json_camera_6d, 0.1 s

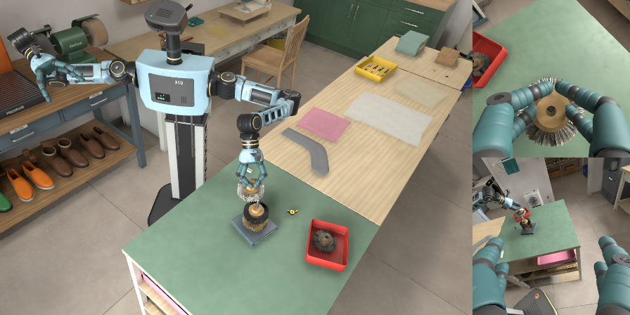R -591 -245 1162, 68 73 -6, -69 62 -37, 112, tips 19 -66 131, 19 66 131, -19 66 131, -19 -66 131. L 60 97 1218, 7 98 17, -97 10 -21, 1, tips 19 12 127, 19 -5 125, -19 -24 131, -19 24 131. Base. Camera 1158, 7 -73 -68
{"right": {"position": [-0.591, -0.245, 1.162], "rotation": [0.232, -0.296, -0.927, -0.692, 0.620, -0.371], "gripper": 0.112, "thumb": [0.019, -0.066, 0.131], "index": [0.019, 0.066, 0.131], "middle": [-0.019, 0.066, 0.131], "ring": [-0.019, -0.066, 0.131]}, "left": {"position": [0.060, 0.097, 1.218], "rotation": [0.228, 0.154, -0.962, -0.972, 0.103, -0.213], "gripper": 0.001, "thumb": [0.019, 0.012, 0.127], "index": [0.019, -0.005, 0.125], "middle": [-0.019, -0.024, 0.131], "ring": [-0.019, 0.024, 0.131]}, "base": [0.000, 0.000, 0.000]}

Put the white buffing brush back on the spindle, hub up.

{"right": {"position": [-0.591, -0.245, 1.162], "rotation": [0.232, -0.296, -0.926, -0.692, 0.619, -0.371], "gripper": 0.112, "thumb": [0.019, -0.066, 0.131], "index": [0.019, 0.066, 0.131], "middle": [-0.019, 0.066, 0.131], "ring": [-0.019, -0.066, 0.131]}, "left": {"position": [0.092, 0.108, 1.217], "rotation": [0.269, 0.149, -0.951, -0.958, 0.138, -0.250], "gripper": 0.000, "thumb": [0.019, 0.011, 0.127], "index": [0.019, -0.005, 0.125], "middle": [-0.019, -0.004, 0.123], "ring": [-0.019, 0.004, 0.123]}, "base": [0.000, 0.000, 0.000]}
